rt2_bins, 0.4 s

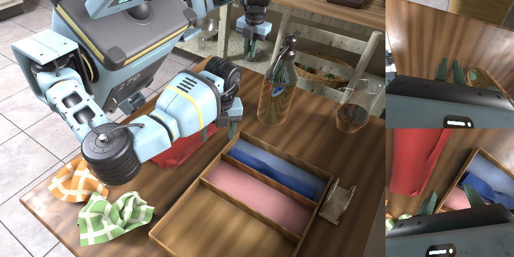R 461 -42 851, 1 -1 -100, 73 68 0, 68. L 342 337 899, 0 1 -100, 100 0 0, 14. Base. Camera 751 -529 1446, -43 56 -71, 79 61 0

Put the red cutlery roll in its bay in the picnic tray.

0 90 122 127 128 129 81 98 128 128 128 128 128 128 223 128 128 128
